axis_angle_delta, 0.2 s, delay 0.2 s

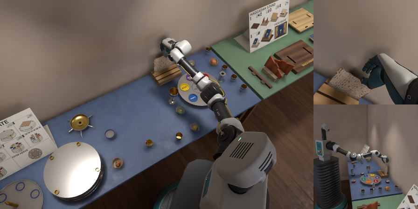R 482 -786 214, 24 -20 -95, 74 -59 32, 17, tips 15 31 124, 21 62 125, 4 63 126, -12 64 121, -27 65 109. Base. Camera 212 237 1268, 15 -50 -85, -95 -32 2

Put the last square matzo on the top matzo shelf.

position: 0.1 0.1 -1.6; gripper: 1.7; thumb: 0.0 0.0 0.0; index: 0.0 0.0 0.0; middle: 0.0 0.1 -0.1; ring: 0.0 0.0 0.0; little: 0.0 0.0 0.0
base: 0.0 0.0 0.0
